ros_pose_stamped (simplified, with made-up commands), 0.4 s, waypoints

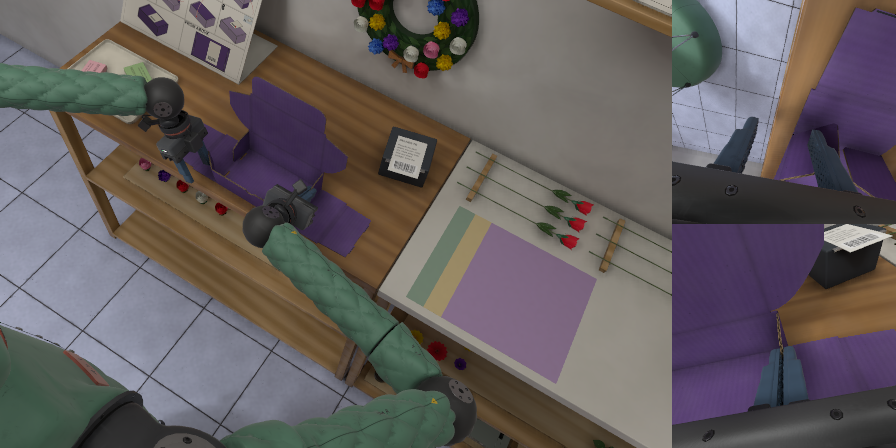R 777 -44 858, 88 -5 -46, -6 -100 0, 2. L 700 222 848, -3 -31 -95, 100 -5 -2, 55. Base. Camera 83 -366 1987, 49 17 -85, 47 -88 10
right_pose: {position: {x: 0.7774, y: -0.0439, z: 0.8578}, orientation: {x: 0.855, y: -0.024, z: 0.517, w: 0.015}}
right_gripper: {position: 0.0023}
left_pose: {position: {x: 0.6996, y: 0.2219, z: 0.8479}, orientation: {x: 0.714, y: 0.682, z: -0.122, w: 0.103}}
left_gripper: {position: 0.0548}
base: {forward: 0.0000, left: 0.0000, turn_left: 0.000}

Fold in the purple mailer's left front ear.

right_pose: {position: {x: 0.7775, y: -0.0433, z: 0.8567}, orientation: {x: 0.853, y: -0.018, z: 0.521, w: 0.011}}
right_gripper: {position: 0.0004}
left_pose: {position: {x: 0.7271, y: 0.1732, z: 0.8432}, orientation: {x: 0.717, y: 0.687, z: -0.092, w: 0.072}}
left_gripper: {position: 0.0431}
base: {forward: 0.0001, left: 0.0000, turn_left: 0.000}
